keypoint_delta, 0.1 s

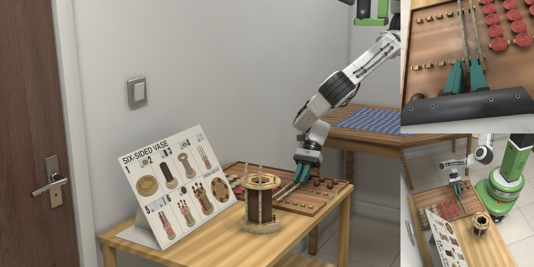R 340 742 1876, -42 67 -61, -82 0 57, 17. Base. Camera 774, -1 28 96, 100 3 0

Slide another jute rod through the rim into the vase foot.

R498505496499501501499501501
